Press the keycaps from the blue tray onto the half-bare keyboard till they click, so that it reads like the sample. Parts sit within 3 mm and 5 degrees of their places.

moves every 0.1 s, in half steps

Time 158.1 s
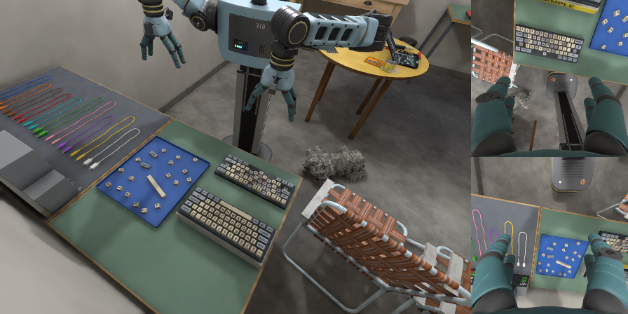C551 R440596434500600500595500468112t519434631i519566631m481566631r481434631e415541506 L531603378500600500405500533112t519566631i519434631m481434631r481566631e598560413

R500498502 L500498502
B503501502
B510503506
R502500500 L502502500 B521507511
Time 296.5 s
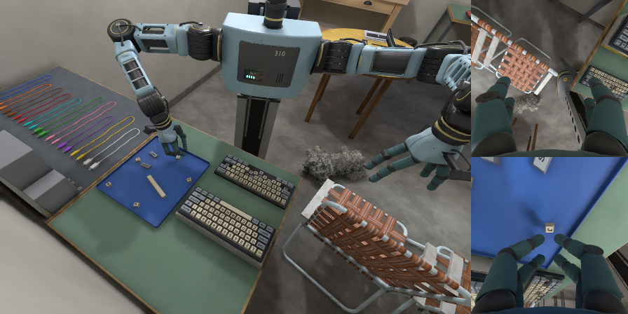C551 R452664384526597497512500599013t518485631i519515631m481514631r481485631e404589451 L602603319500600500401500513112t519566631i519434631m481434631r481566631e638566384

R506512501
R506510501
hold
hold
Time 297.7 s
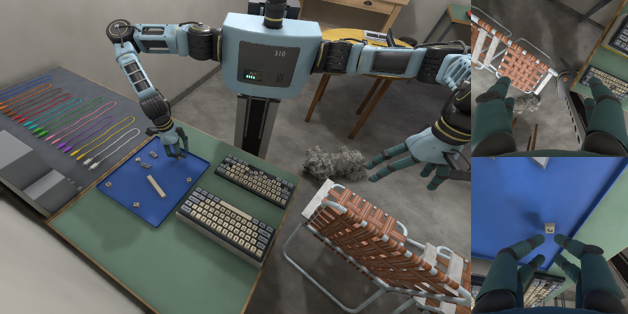C551 R453666384525597497512500599013t518485631i519515631m481514631r481485631e404589450 L602603319500600500401500513112t519566631i519434631m481434631r481566631e639566384

R502508503500502500500
R504516502
R504518502
R501514502t500504500i500495500m500495500r500505500
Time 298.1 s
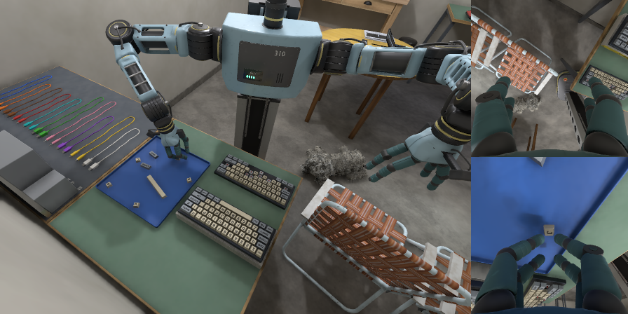C551 R454668384525597497513499599013t518485631i519515631m481514631r481485631e404589448 L602603319500600500401500513112t519566631i519434631m481434631r481566631e639566384

R501508502
R501504502t500504500i500495500r500505500
R501502502t500505500i500495500m500495500r500505500
Ri500495500m500495500r500505500
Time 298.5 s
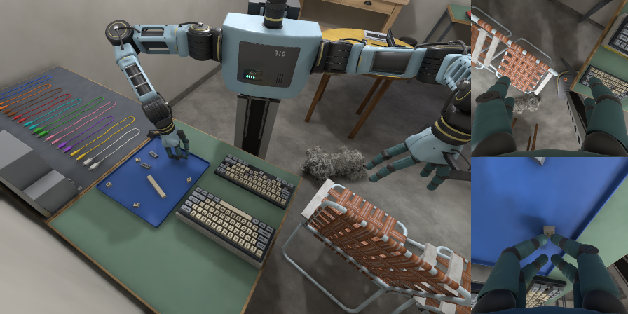C551 R454669384525597497513500599001t518491631i519509631m481509631r481491631e404589448 L602603319500600500401500513112t519566631i519434631m481434631r481566631e639566384

Rt500505500i500495500r500505500
Rt500501500i500498500m500499500r500501500
Rt500506497i500490495m500491495r500510495
Rt500512494i500482490m500482490r500518490
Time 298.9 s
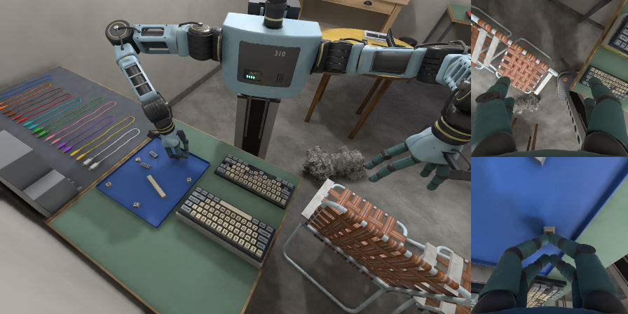C551 R454669384525597497513500599000t518493631i519506631m481506630r481494631e404589448 L602603319500600500401500513112t519566631i519434631m481434631r481566631e639566384

R501496502t500515492i500477486m500477487r500523487
R501490502t500510495i500484491m500485492r500515492
R510480501499490498500t500506497i500490495m500491496r500509496
R522472498499474498500
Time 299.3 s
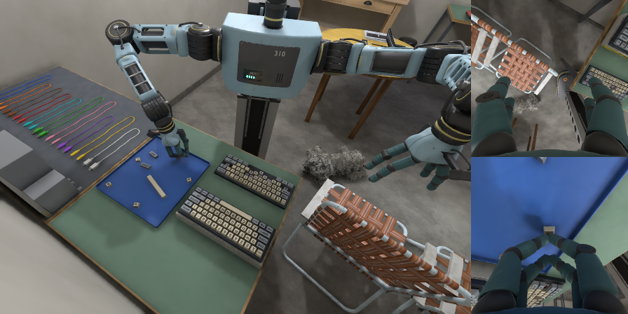C551 R455667384526597498510500600000t518493631i519506631m481505630r481494630e404589448 L602603319500600500401500513112t519566631i519434631m481434631r481566631e639566384

R543470494500448500500
R566472490500424500500
R585476485500404500500e509482374
R596480483500392500500e526476355 Le499500498
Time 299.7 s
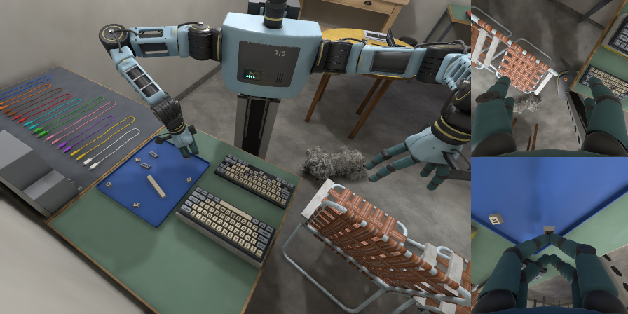C551 R467662382524597510463500593000t518493631i519506631m481506630r481494631e404587435 L602603319500600500401500513112t519566631i519434631m481434631r481566631e639565384

R600482483500386500500t501507497i500488494m500490495r500510495e543474344
R599484481500386500500t501509496i500486493m500487494r500513494e561476347
R598484480499384498500t500510495i500484491m500485492r500515492
R597486478499384498500t500512494i500481489m500483490r500517490
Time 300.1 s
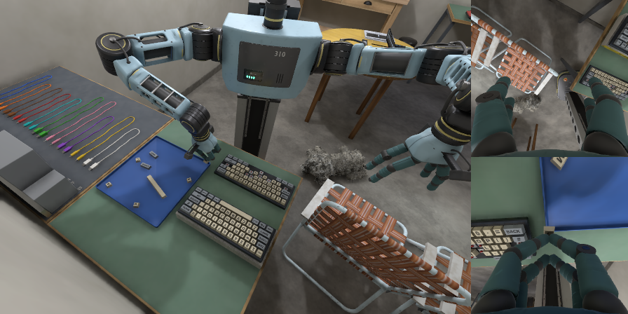C551 R484660379511597523411499545000t518493631i519506631m481505630r481494630e414583407 L602603319500600500401500513112t519566631i519434631m481434631r481566631e639566384

R596488476501384497500t500513493i500479488m500481489r500519489
R596492473501384497500t500515492i500477486m500479487r500521487
R596494469499384498500
R595496467499384498500e622500420
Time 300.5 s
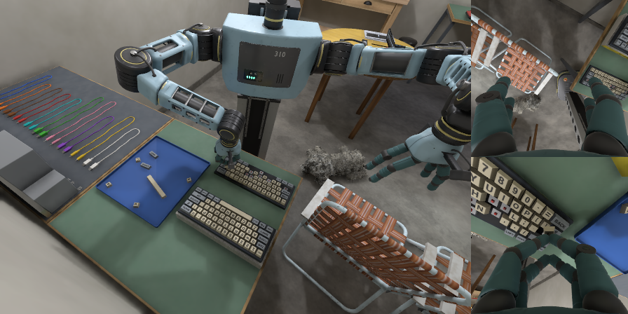C551 R501658373493596526403499475000t518493630i519506631m481505630r481495630e433582387 L602603319500600500401500513112t519566631i519434631m481434631r481566631e639566384

R597498466499384498500e626500434
R594500466499388498500e626500448
R580504470499404498500
R558508476499428498500
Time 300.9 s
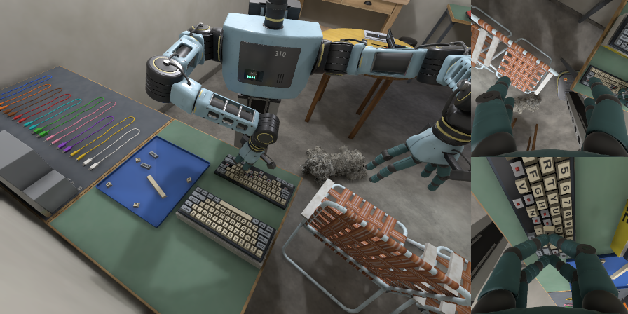C551 R516659367479596517438500422000t518493630i519506631m481505630r481495630e455583377 L602603319500600500401500513112t519566631i519434631m481434631r481566631e639566384

R533508485499456498500
R514508492498476497500
R503510498t500513494i500480489m500482490r500518490
R500512500t500508497i500487494m500489495r500511495
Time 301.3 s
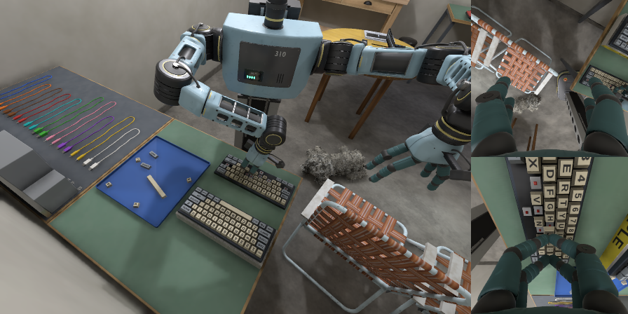C551 R519660365478597513451501413000t518493631i519506631m481505630r481495630e461584376 L602603319500600500401500513112t519566631i519434631m481434631r481566631e639566384

R498512501t500506497i500489495m500492496r500509496
R498510501498500501500m500491496
hold
R498502504
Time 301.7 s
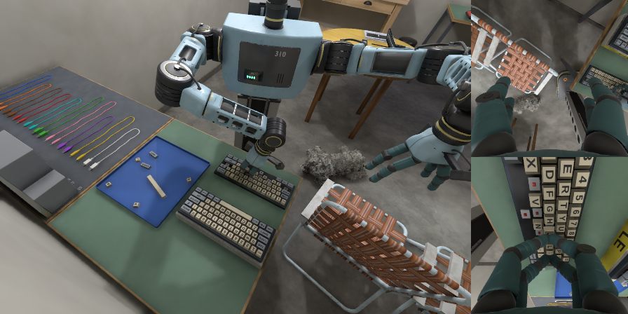C551 R520662365477597513451500413000t518493630i519506631m481506630r481494630e461585375 L602603319500600500401500513112t519566631i519434631m481434631r481566631e639566384

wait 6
R497500502
hold
hold
hold
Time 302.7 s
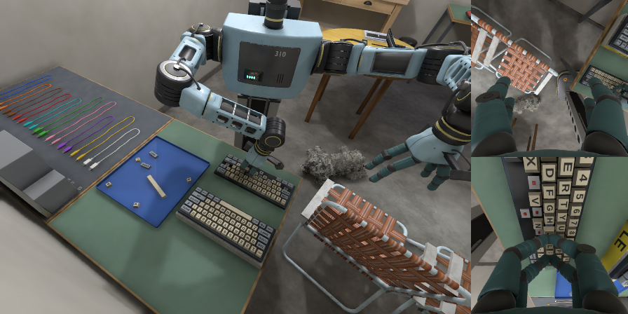C551 R519662365477597513451500413000t518493630i519506631m481506630r481494630e461585376 L602603319500600500401500513112t519566631i519434631m481434631r481566631e639566384

R497504502500498500500
R494510501
R494514501
R497514502
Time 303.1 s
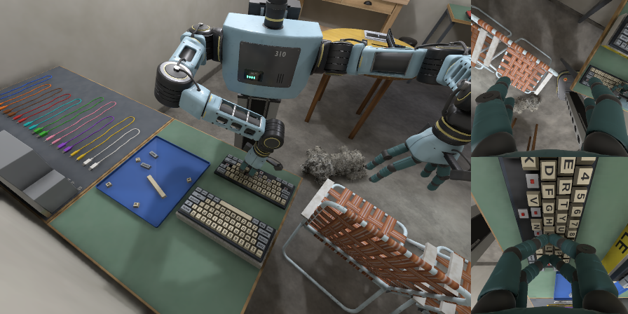C551 R519664365477597513451500413000t518493630i519506631m481506630r481494630e461585376 L602603319500600500401500513112t519566631i519434631m481434631r481566631e639566384

R497516502
R498518504
R497518502
R498522504t500508496i500487493m500488494r500512494
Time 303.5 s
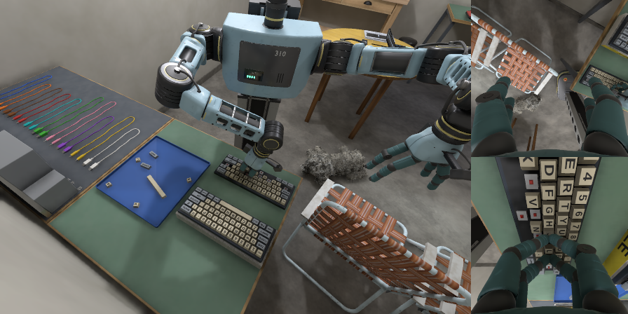C551 R519666365478597512451499413000t518492630i519506631m481506630r481494630e461586375 L602603320500600500401500513112t519566631i519434631m481434631r481566631e639566384

R497522502t501510496i500485492m500486493r500514493
Rt501512495i500483491m500484491r500516491
R497508502t501513495i500481490m500482490r500518490
R498494501t500514493i500478488m500480488r500520488
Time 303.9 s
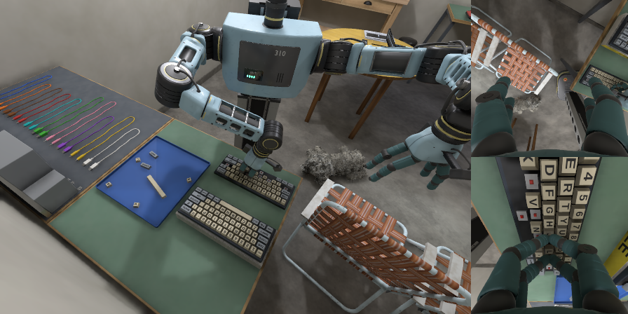C551 R519666365478597512451500413000t518493630i519506630m481505630r481494630e461587376 L602603320500600500401500513112t519566631i519434631m481434631r481566631e638566384

R498486501t500515493m500479488r500521488
R498478501i500477487
R498478504
R498486504
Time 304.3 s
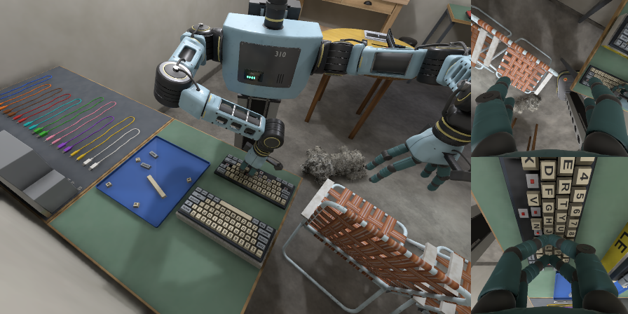C551 R519663365477597512452500413000t518494630i519504630m481505630r481495630e461585376 L602603319500600500401500513112t519566631i519434631m481434631r481566631e639566384

hold
hold
hold
R486490504500510500500i500480488
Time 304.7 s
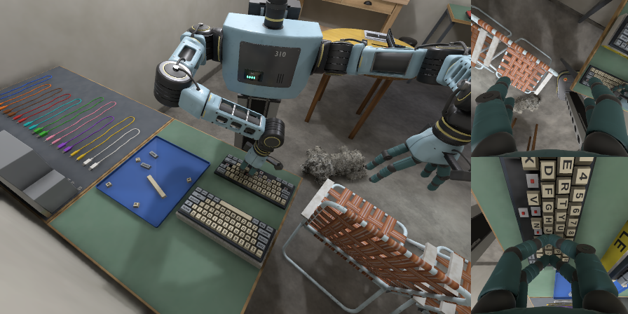C551 R519663365477597513451500413000t518494630i519504630m481505630r481495630e461585376 L602603319500600500401500513112t519566631i519434631m481434631r481566631e639566384

R468482508500526500500t500508496i500487492m500486492r500514492
R435476509500550500500t500498499i500500498m500500498r500501498
R405476509500570500500t500491501i500510501m500510501r500491501
R376480504500588500500t500491501i500511501m500511501r500490501
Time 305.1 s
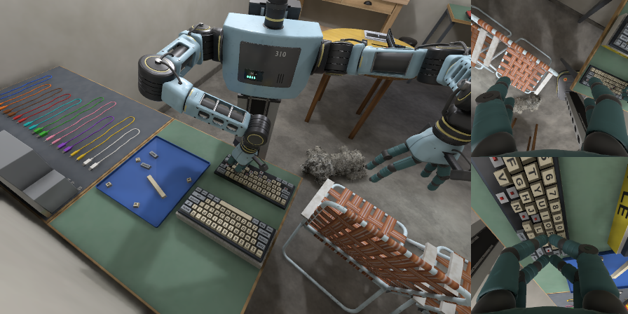C551 R507659366483597519426500432003t518489630i519509630m481509630r481491630e450583379 L602603319500600500401500513112t519566631i519434631m481434631r481566631e639566384

R361484499500602500500i500509502
R353486490500608500500m500504501e371490584
R353490483503610501500e387490591
R356494472503610501500
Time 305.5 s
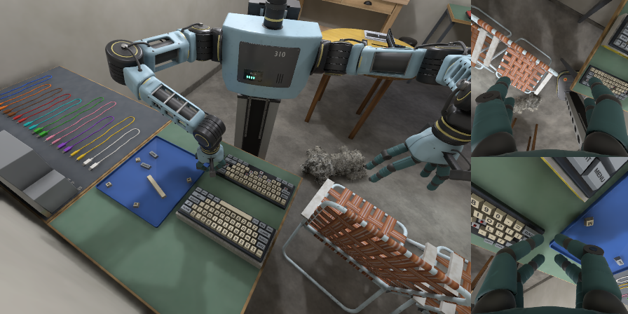C551 R481657364499597526400501492014t518484631i519515631m481516631r481484631e427581393 L602603319500600500401500513112t519566631i519434631m481434631r481566631e639566384

R357498462501610502500t500501500i500499500m500499500r500501500
R358500449501610502500i500499500
R360504441501608502500
R363508430501608502500
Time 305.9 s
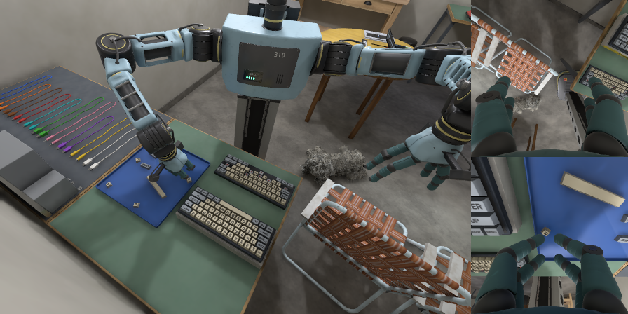C551 R457657354515596522417501556013t518485631i519514631m481515631r481485631e415583407 L602603319500600500401500513112t519566631i519434631m481434631r481566631e639566384

R365510421499610503500
R366514411499610503500e501510497
R372520410499606503500i500501500e512510478
R394522420499590503500
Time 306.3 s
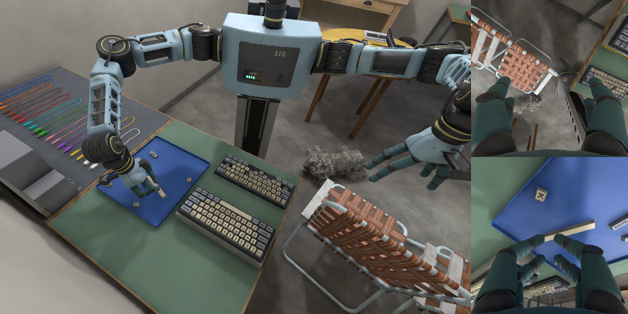C551 R434660338526596509469499595013t518485631i519515631m481515631r481485631e414585408 L602603319500600500401500513112t519566631i519434631m481434631r481566631e639566384

R423524437498568504500
R455520462498544504500
R478514480497524502500
R496512493
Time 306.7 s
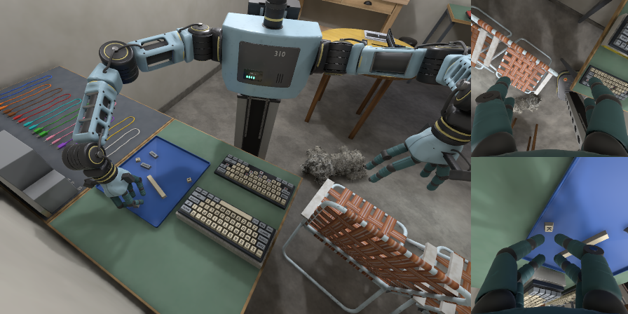C551 R426663331526596502494500600014t518485631i519515631m481515631r481485631e416587404 L602603319500600500401500513112t519566631i519434631m481434631r481566631e639566384

R504512500
R507512500
R508510502
hold
